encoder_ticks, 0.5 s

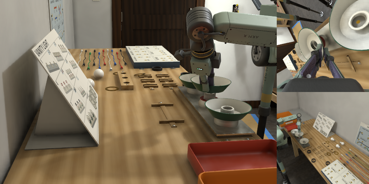R joints -82 106 83 95 41 108 18, 577 172 966, -36 -44 -82, 52 64 -57, 6. Torso joints 607. Base. Camera 1029 1040 1253, -24 -92 -31, -97 25 1
1119,3249,2996,3125,2516,3279,2252,6,607,0,0,2048

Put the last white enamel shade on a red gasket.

1116,3231,3010,3138,2535,3264,2256,0,607,0,0,2048
